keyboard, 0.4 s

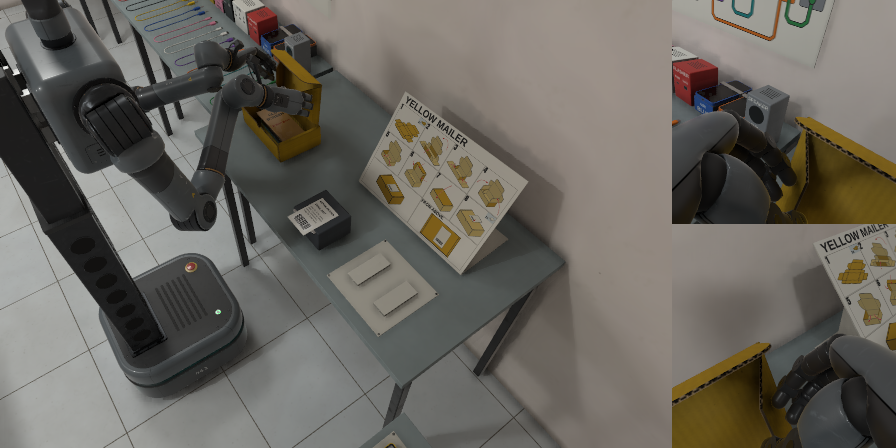R -98 949 1200, 19 67 71, 96 3 -29, 23, tips 17 27 123, 25 68 124, 6 64 124, -14 64 121. L -189 949 1329, 74 68 -5, -4 -3 -100, 20, tips 17 -28 123, 25 -66 124, 6 -63 124, -14 -63 121. Base. Camera 1125, 1 79 61, 100 -1 0

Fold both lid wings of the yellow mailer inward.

R> a3 f1 w9 thumb 0 1 1 index 1 2 1 middle 0 2 0 ring 0 2 0 L> d7 s6 z4 index 0 -2 0 middle 0 -2 0 ring 0 -2 0
